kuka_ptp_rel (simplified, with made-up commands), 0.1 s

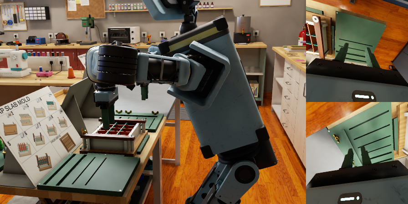R joints 106 80 -90 132 -96 86 -118, 354 -351 121, 1 0 -100, 17 99 0, 23. L joints 138 62 -114 136 -81 81 -109, 347 256 183, -1 0 -100, 0 100 0, 50. Torso joints 445. Base. Camera -27 1306 555, 19 -95 -26, -98 -19 -2

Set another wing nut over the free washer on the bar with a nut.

R: PTP_REL {A1 -1.11, A2 3.76, A3 -0.11, A4 -0.25, A5 -0.64, A6 -1.31, A7 -6.57}
L: PTP_REL {A1 0.02, A2 0.00, A3 0.01, A4 0.05, A5 0.00, A6 0.01, A7 0.05}
